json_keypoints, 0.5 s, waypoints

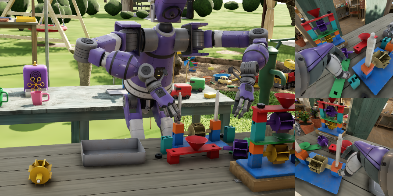R 525 -111 137, -1 41 -91, 100 4 0, 44, tips 15 17 124, 24 76 125, 7 76 125, -10 40 66. L 557 168 146, -6 -31 -95, -96 26 -2, 46, tips 15 -16 124, 24 -76 125, 6 -79 125, -10 -40 66. Base. Camera 2098 -792 665, -91 32 -25, 32 95 4
{"right": {"points": [526.8, -160.2, 246.7, 493.4, -112.6, 137.0, 557.3, -110.3, 137.2], "thumb": [14.9, 17.2, 124.2], "index": [24.0, 76.2, 125.0], "middle": [6.7, 76.1, 125.4], "ring": [-10.1, 40.3, 65.6]}, "left": {"points": [564.7, 205.8, 259.1, 525.0, 176.8, 144.8, 588.8, 159.4, 146.2], "thumb": [15.0, -16.3, 124.5], "index": [23.8, -76.0, 125.3], "middle": [6.1, -78.8, 125.0], "ring": [-10.0, -40.0, 65.5]}, "base": [0.0, 0.0, 0.000]}

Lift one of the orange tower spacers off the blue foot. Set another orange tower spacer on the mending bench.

{"right": {"points": [526.9, -161.2, 246.1, 493.3, -112.7, 136.8, 557.4, -110.3, 137.0], "thumb": [15.0, 17.1, 124.2], "index": [23.9, 74.5, 125.0], "middle": [6.6, 75.3, 125.3], "ring": [-9.9, 40.1, 65.5]}, "left": {"points": [517.9, 165.0, 250.5, 487.0, 117.2, 140.2, 550.8, 117.6, 140.5], "thumb": [15.1, -17.7, 124.5], "index": [23.5, -76.6, 125.3], "middle": [6.0, -75.7, 124.9], "ring": [-10.0, -40.0, 66.4]}, "base": [-0.3, -0.3, 0.000]}
